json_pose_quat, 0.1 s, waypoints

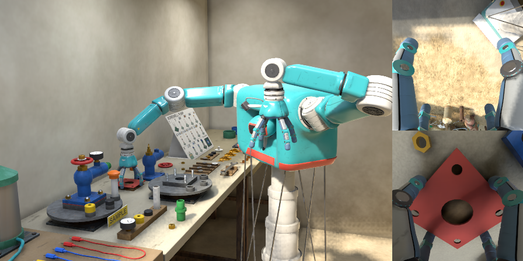R 580 -354 22, 0 1 -100, -73 69 1, 107, tips 0 -61 125, 60 0 124, 0 59 124, -60 0 124. L 305 402 328, 0 0 -100, 0 -100 0, 126, tips 0 73 123, 73 0 123, 0 -73 123, -73 0 123. Base. Camera 986 1475 605, -37 -91 -19, -93 38 -2
{"right": {"position": [0.580, -0.354, 0.022], "rotation": [0.001, -0.396, 0.918, 0.003], "gripper": 0.107, "thumb": [0.000, -0.061, 0.125], "index": [0.060, 0.000, 0.124], "middle": [0.000, 0.059, 0.124], "ring": [-0.060, 0.000, 0.124]}, "left": {"position": [0.305, 0.402, 0.328], "rotation": [0.000, -1.000, 0.000, 0.001], "gripper": 0.126, "thumb": [0.000, 0.073, 0.123], "index": [0.073, 0.000, 0.123], "middle": [0.000, -0.073, 0.123], "ring": [-0.073, 0.000, 0.123]}, "base": [0.000, 0.000, 0.000]}

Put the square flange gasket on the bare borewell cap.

{"right": {"position": [0.580, -0.354, 0.042], "rotation": [0.003, -0.397, 0.918, 0.004], "gripper": 0.092, "thumb": [0.000, -0.045, 0.126], "index": [0.033, 0.000, 0.125], "middle": [0.000, 0.034, 0.125], "ring": [-0.033, 0.000, 0.125]}}
